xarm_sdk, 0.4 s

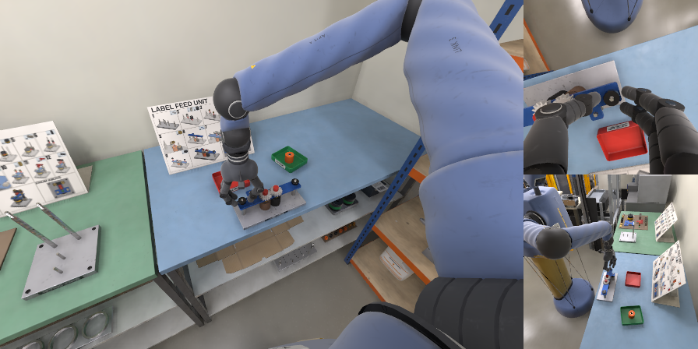R 599 -113 109, 0 0 -100, 22 97 0, 33, tips 0 -29 177, 15 27 178, -15 27 178. Base. Camera 135 -30 674, 68 -23 -70, -32 -95 0
arm.set_servo_cartesian([599.0, -112.8, 108.5, -180.0, -0.3, 167.1])
arm.set_gripper_position(186)
arm.move_thumb(0.0, -28.7, 176.7)
arm.move_index(15.2, 27.1, 177.6)
arm.move_middle(-15.2, 27.3, 178.3)
base.move(0.0, 0.0, 0.0)

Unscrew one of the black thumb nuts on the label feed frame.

arm.set_servo_cartesian([597.4, -112.2, 108.6, -179.9, -0.5, 133.5])
arm.set_gripper_position(187)
arm.move_thumb(0.0, -28.9, 176.8)
arm.move_index(15.2, 27.0, 177.5)
arm.move_middle(-15.2, 27.1, 178.2)
base.move(0.1, 0.0, 0.0)
